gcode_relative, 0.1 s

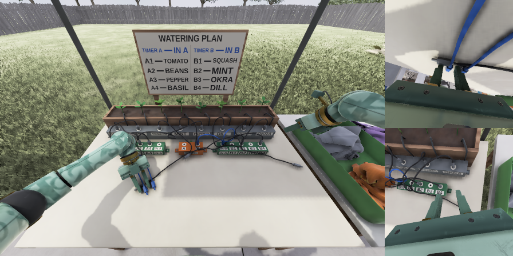R 561 -426 197, 48 16 -86, 34 -94 1, 34. L 389 206 18, -53 -35 -77, 55 -83 0, 26. Base. Head 0 43. Camera 159 0 573, 73 0 -68, 0 -100 0

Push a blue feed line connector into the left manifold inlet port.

T2 G91 G1 X0.4 Y0.0 Z0.5 A0.0 B0.0 C0.0 S0.4
